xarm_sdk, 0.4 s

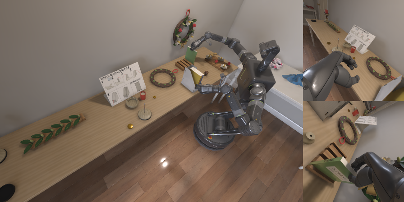R 563 -487 1011, 33 -26 -91, 62 78 0, 10, tips 15 34 124, 23 59 125, 5 59 125, -10 41 64, -21 39 58. L 470 231 1116, 37 -70 -62, -88 -47 0, 24, tips 15 -27 124, 24 -66 126, 7 -67 126, -10 -40 66, -21 -39 59. Base. Camera 670 1165 1961, 13 -61 -78, -96 -26 4
right.set_servo_cartesian([563.0, -486.9, 1010.6, 179.9, 24.9, 141.4])
right.set_gripper_position(89)
right.move_thumb(15.0, 33.8, 123.9)
right.move_index(22.7, 58.9, 125.5)
right.move_middle(5.2, 58.8, 125.0)
right.move_ring(-9.8, 40.6, 63.8)
right.move_little(-21.4, 39.3, 57.7)
left.set_servo_cartesian([470.1, 230.6, 1116.1, 180.0, -51.8, -62.1])
left.set_gripper_position(215)
left.move_thumb(14.8, -27.4, 124.3)
left.move_index(23.9, -66.5, 125.8)
left.move_middle(6.9, -66.8, 125.8)
left.move_ring(-10.3, -39.9, 66.0)
left.move_little(-21.2, -38.9, 59.4)
base.move(0.0, 0.0, 0.0)

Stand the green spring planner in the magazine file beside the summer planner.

right.set_servo_cartesian([560.9, -485.5, 1057.0, 179.8, 24.9, 141.4])
right.set_gripper_position(0)
right.move_thumb(20.5, 71.2, 104.7)
right.move_index(19.7, 37.1, 115.6)
right.move_middle(5.3, 39.8, 114.2)
right.move_ring(-9.8, 40.6, 60.8)
right.move_little(-20.4, 40.3, 54.7)
left.set_servo_cartesian([470.3, 230.3, 1116.1, 179.9, -51.9, -62.1])
left.set_gripper_position(217)
left.move_thumb(14.8, -27.2, 124.3)
left.move_index(23.3, -66.3, 125.8)
left.move_ring(-10.3, -39.8, 65.9)
left.move_little(-21.6, -38.8, 59.5)
